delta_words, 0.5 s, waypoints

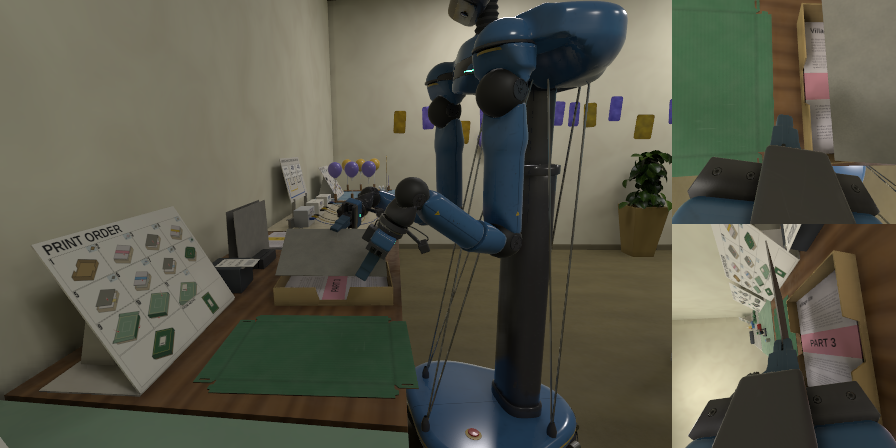R -9 239 1130, -55 34 -76, -1 91 41, 1. L 54 291 853, -49 86 15, 29 0 96, 0. Base. Camera 395, -1 19 98, 100 4 0

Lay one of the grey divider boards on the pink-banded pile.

R right 9 down 15 near 8 tipnear 2 cw 1 tipright 1 close 1 L right 0 B500500500
